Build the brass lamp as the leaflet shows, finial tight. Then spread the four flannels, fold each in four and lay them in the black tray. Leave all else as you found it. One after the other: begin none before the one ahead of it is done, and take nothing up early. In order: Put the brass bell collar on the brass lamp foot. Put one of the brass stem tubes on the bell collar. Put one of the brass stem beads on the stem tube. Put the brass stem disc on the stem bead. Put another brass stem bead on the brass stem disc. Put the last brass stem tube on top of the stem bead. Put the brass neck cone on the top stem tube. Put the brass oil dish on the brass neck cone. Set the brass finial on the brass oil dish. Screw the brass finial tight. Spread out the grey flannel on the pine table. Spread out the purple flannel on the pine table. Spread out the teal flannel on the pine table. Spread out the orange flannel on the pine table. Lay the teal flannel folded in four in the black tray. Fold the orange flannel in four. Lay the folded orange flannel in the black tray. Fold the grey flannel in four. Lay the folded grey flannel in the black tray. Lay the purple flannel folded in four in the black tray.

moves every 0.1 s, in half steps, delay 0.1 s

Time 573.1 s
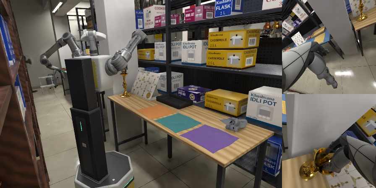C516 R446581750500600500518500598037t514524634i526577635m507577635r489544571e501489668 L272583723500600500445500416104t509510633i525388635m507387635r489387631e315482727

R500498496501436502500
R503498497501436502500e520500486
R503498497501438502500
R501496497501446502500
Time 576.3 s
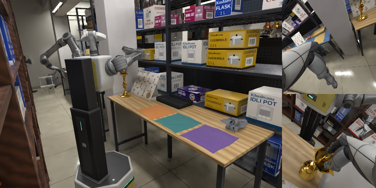C516 R446581749500600500420500441024t515529634i526569636m507569636r489544571e494529687 L272583723500600500445500416104t509510633i525388635m507387635r489387631e315482727

Rt501504500
Rt501506500
Rt501506500
Rt501511497i500492498m500494498
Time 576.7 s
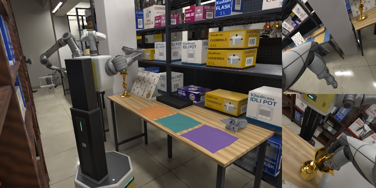C516 R446581750500600500420500441022t516533635i525570636m507571636r489544571e494529687 L272583723500600500445500416104t509510633i525388635m507387635r489387631e315482727

Rt502524490i498485495m499486494r500500497
Rt504536483i497479492m499480491
Rt504537482i497479492r500500497
Rt504537483r500500497
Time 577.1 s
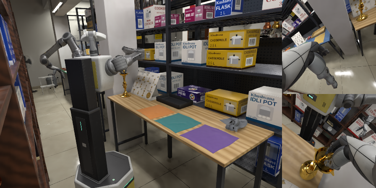C516 R446581750500600500420500441017t516535634i526568635m507568635r489544568e494529687 L272583723500600500445500416104t509510633i525388635m507387635r489387631e315482727

Rt504537483r500500497
Rt504536483r500500497
Rt504537483r500501497
Rt504537483r500501497
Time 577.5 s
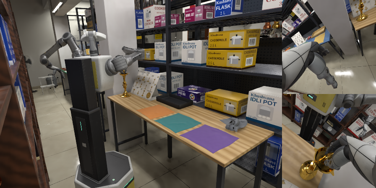C516 R446581750500600500420500441017t516535634i527567635m507569635r489544564e494529687 L272583723500600500445500416104t509510633i525388635m507387635r489387631e315482727

Rt504537483r500501497
Rt504537482
R500498496500502500500t504537482r500501498
R500498496500510500500t504537482
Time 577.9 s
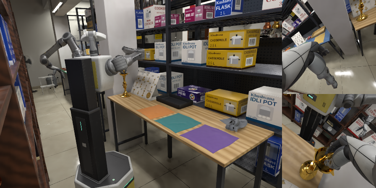C516 R446581750500600500419500441017t516535634i527567635m507569635r489545561e494529687 L272583723500600500445500416104t509510633i525388635m507387635r489387631e315482727

R500498496502522499500t504537482r500502499
R500498496502532499500t504537482
R500498494500538500500t504536483
R500498496500542500500t504536483e535488480
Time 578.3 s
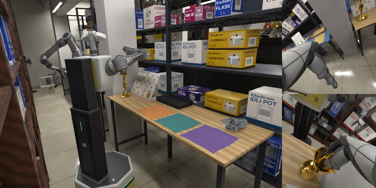C516 R446581750500600500408500460016t516535634i527567635m507568635r489547560e501529683 L272583723500600500445500416104t509510633i525388635m507387635r489387631e315482727

R500498496501542502500t504537482
R498498494503542501500t504537482i495480492
R499498496500540500500t504537482
R499498496500540500500t504537482
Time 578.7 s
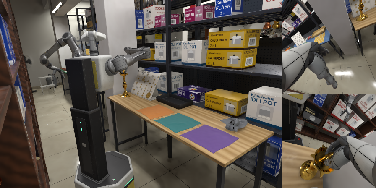C516 R446581749500600500400500491016t516535634i527567635m507568635r489547560e510526678 L272583722500600500445500416104t509510633i525388635m507387635r489387631e315482727

R499498496500542500500t504537482e525478477
R499498496503542501500t504537482
R499498496503540501500t504537482
R499498496500540500500t504537482m499484493e512466480
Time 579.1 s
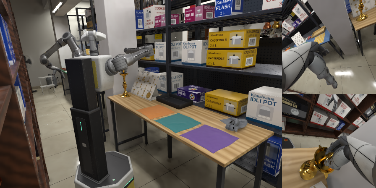C516 R446581749500600500402500522017t516535634i526567635m507568635r489547560e516520672 L272583722500600500445500416104t509510633i525388635m507387635r489387631e315482727

R497498497500542500500t504537482
R497498499500542500500t504537483
R499498498500540500500t504538482
R499498498502540499500t504538482e484440487
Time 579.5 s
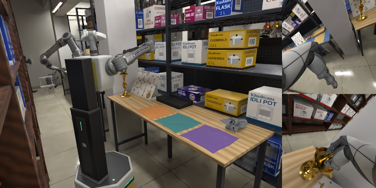C516 R446581749500600500414500551016t516534634i526567635m506567635r489547560e517510668 L272583722500600500445500416104t509510633i525388635m507387635r489387631e315482727

R497498499502540499500t504538482
R497498499502542499500t504538482
R497498499500538500500t504538482
R497498499500530500500t504538482e454440499
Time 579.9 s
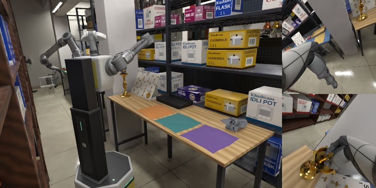C516 R446581749500600500433500575016t516534634i526567635m505567635r489547560e510495665 L272583722500600500445500416104t509510633i525388635m507387635r489387631e315482727

R497496499502520499500t504538482
Rt504538482
Rt504538482
Rt504538482
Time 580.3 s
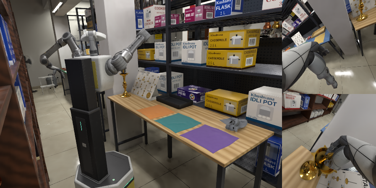C516 R446581749500600500440500580016t516534634i526567635m505567635r489547560e505489664 L272583723500600500445500416104t509510633i525388635m507387635r489387631e315482727

Rt504538482
R498498501500504500500t504538482
R498498501500512500500t504538482m501485493
R498498501501520497500t504538482
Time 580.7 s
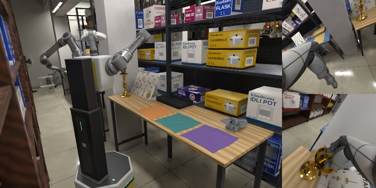C516 R446581749499600500444500583016t516534634i526567635m506567635r489547560e504488664 L272583722500600500445500416104t509510633i525388635m507387635r489387631e315482727

R497498499501530497500t504538482
R497498499500536500500t503538482m499486493
R497498499500538500500t503538482
R497498499502540499500t504538482
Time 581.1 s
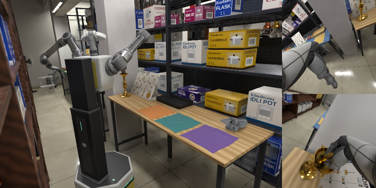C516 R446581749500600500466500594017t516534634i526567635m506567635r489547560e505489664 L272583723500600500445500416104t509510633i525388635m507387635r489387631e315482727

R498498501502540499500t503538482m500485493
R498498501500540500500t503538482e484502513
R498496501500540500500t503538482
R498496501500540500500t503538482
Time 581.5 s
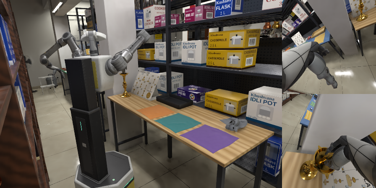C516 R446581749499600500496500600017t516534634i526567635m507567635r489547560e504490666 L272583722500600500445500416104t509510633i525388635m507387635r489387631e315482727

R498498501501540497500t503538482
R498498501501540497500t503538482
R498496501500540500500t503538482e462490519
R498496501500538500500t503538482
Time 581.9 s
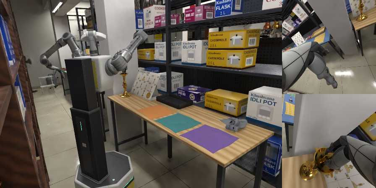C516 R446581749499600500526500597017t516534634i526567635m507567635r489547560e498489669 L272583722500600500445500416104t509510633i525388635m507387635r489387631e315482727

R498496501499538498500t503538482i496480492
R498496501499540498500t503538482
R498496501502540499500t503538482
R500496500502540499500t503538482e455496518
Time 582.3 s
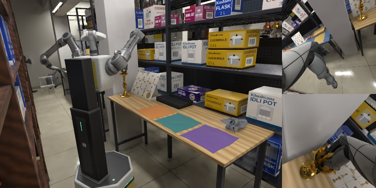C516 R446581749499600500553500585017t516534634i526567635m507567635r489547560e491487673 L272583723500600500445500416104t509510633i525388635m507387635r489387631e315482727

R500496500499540498500t503538482
R501496502499540498500t503538482
R501496502500540500500t503538482
R500496500500536500500t503538482
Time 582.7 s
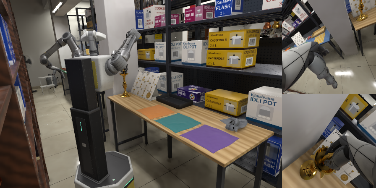C516 R446581749500600500576500565017t516534634i526567635m507567635r489547560e482487676 L272583722500600500445500416104t509510633i525388635m507387635r489387631e315482727

R500496500500530500500t503538482
R500496500499520498500t503538482e472502511
R500496500501510497500t503538482
Rt503538482
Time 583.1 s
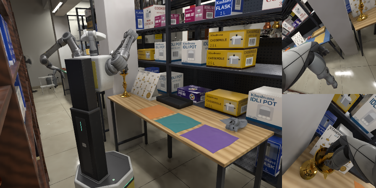C516 R446581749500600500585500552017t516534634i526567635m507567635r489547560e477487677 L272583723500600500445500416104t509510633i525388635m507387635r489387631e315482727

R503496501500500500500t503538482
Rt503538482
Rt503538482m500486494
Rt501524491i498488496m500491496
Rt500504499i500498499m500498499
Rt500499500i500501500m499500500
Rm500501500
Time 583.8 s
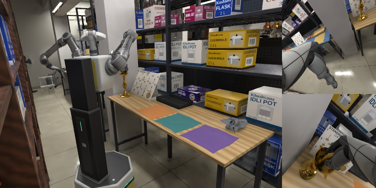C516 R446581749500600500585500552019t516532634i526567635m507568635r489547560e477487677 L272583723500600500445500416104t509510633i525388635m507387635r489387631e315482727

Rt500501500i499501500m500501500
Rt500501500i500501500m500502500
Rt500498499i500504500m500504500
Rt499494499i500508500m500509500r500498504
Rt499492499i500508500r500499505
